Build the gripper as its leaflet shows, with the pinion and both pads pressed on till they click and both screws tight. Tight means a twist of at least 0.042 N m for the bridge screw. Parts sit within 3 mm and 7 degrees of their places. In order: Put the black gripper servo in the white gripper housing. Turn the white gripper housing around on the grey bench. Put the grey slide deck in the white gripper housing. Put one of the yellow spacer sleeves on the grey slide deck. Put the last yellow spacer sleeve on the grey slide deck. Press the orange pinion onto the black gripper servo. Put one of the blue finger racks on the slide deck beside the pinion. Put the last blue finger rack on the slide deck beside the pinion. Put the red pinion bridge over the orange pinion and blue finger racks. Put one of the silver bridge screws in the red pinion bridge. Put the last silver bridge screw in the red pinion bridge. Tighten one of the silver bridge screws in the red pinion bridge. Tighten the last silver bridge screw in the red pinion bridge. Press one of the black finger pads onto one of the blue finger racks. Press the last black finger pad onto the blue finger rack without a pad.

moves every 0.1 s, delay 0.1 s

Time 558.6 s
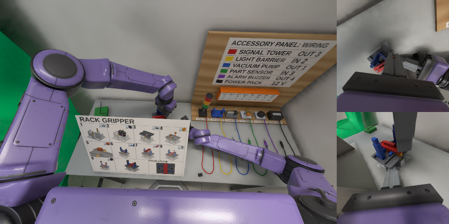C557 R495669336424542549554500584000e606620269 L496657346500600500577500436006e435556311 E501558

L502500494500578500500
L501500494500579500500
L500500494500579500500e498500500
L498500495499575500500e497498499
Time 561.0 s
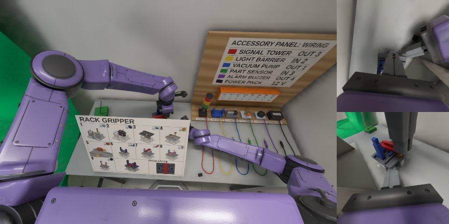C557 R495669336424542549554500584000e606619269 L497657344500600500497500400006e434557311 E501558

L499500496500556500500
L499500498500530500514
L500500501499492500506
L501500503499459500500
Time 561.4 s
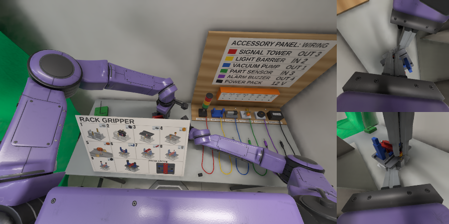C557 R495669336424542549554500584000e606619269 L497657343500600500446500416014e434556311 E501558

L501501506499437500500
L501501506500426500500
L499501507500423501500
L498500507500421501500e503497499
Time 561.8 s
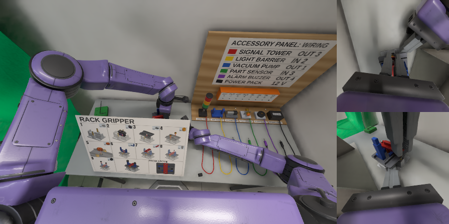C557 R495669336424542549554500584000e606619269 L497657344501600499493499400012e434557311 E501558

L497500506500421500500e503496499
L496500506500424500500e502495499
L497500504500444500500
L498500502500470500488
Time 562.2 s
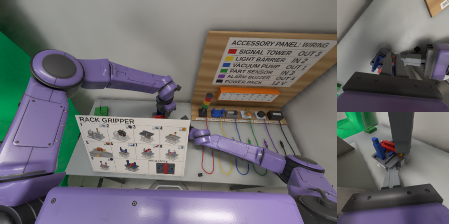C557 R495669336424542549554500584000e606619269 L496657346501600500575499434012e435556311 E501558

L501500500500508500500
L502500498500541500500
L503500496500563500500
L503500495500574500500
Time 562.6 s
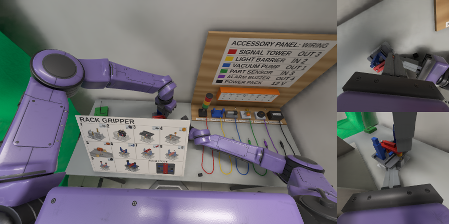C557 R495669336424542549554500584000e606620269 L496657346500600500577499436006e435556311 E501558

L502500494500578500500
L501500494500579499500
L500500494500579499500e497500500
L499500494500575499500e497500500
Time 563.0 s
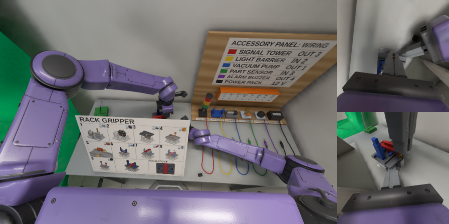C557 R495669336424542549554500584000e606620269 L497657344500600500497500400006e434557311 E501558

L499500496500556500500e499497499
L499500498e499500500
hold
hold
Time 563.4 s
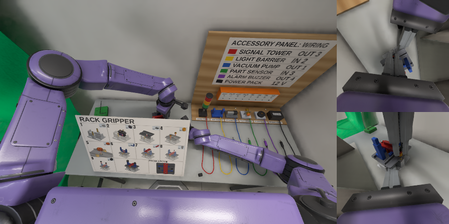C557 R495669336424542549554500584000e606619269 L497657343501600500445500416006e434556311 E501558

L500500500500502500500
hold
hold
L501500502499477500515
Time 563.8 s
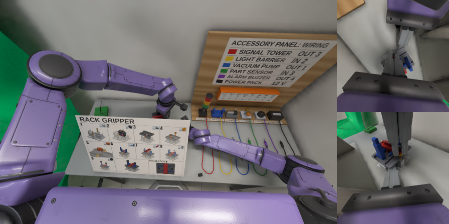C557 R495669336424542549554500584000e606620269 L496657343500600500441500419006e433556311 E501558

L502500504499453500506
L501500506499434500500
L501501506500425500500e505499500
L499500507500422501500e505496499
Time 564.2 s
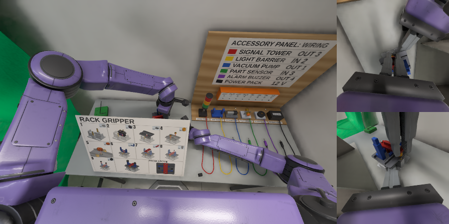C557 R495669336424542549554500584000e606620269 L497657344501600499473499404012e434557312 E501558

L498500507500421501500
L497500506500421501500
L496500505500425500500
L497500504500444500500
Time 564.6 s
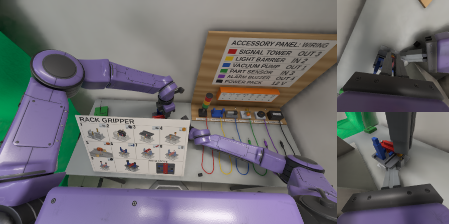C557 R495669336424542549554500584000e606619269 L496657345500600499553499415012e435556311 E501558

L498500503500470500489
L501501501500508500500
L502501498500541500500
L503501497500563500500
